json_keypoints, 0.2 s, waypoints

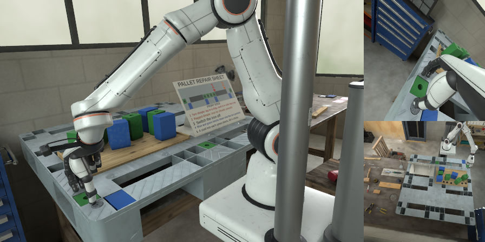R 453 401 1002, 0 -3 -100, 100 1 0, 84, tips 22 12 177, 34 114 178, 9 120 178, -14 58 87, -31 57 79. Base. Camera -249 589 1396, 73 -62 -28, -66 -75 -6
{"arm": {"points": [452.7, 405.0, 1122.1, 401.0, 400.5, 1002.0, 505.3, 401.6, 1002.3], "thumb": [21.7, 11.5, 176.8], "index": [33.5, 114.0, 177.9], "middle": [9.1, 120.3, 177.8], "ring": [-14.3, 57.5, 87.1], "little": [-30.9, 56.6, 78.9]}, "base": [0.0, 0.0, 0.000]}

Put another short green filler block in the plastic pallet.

{"arm": {"points": [473.4, 386.2, 1154.0, 419.2, 381.5, 1033.8, 528.7, 382.8, 1034.3], "thumb": [21.2, 11.9, 176.8], "index": [33.7, 121.7, 177.9], "middle": [9.1, 120.7, 177.9], "ring": [-14.1, 57.2, 92.0], "little": [-29.9, 54.6, 82.9]}, "base": [0.0, 0.8, 0.000]}
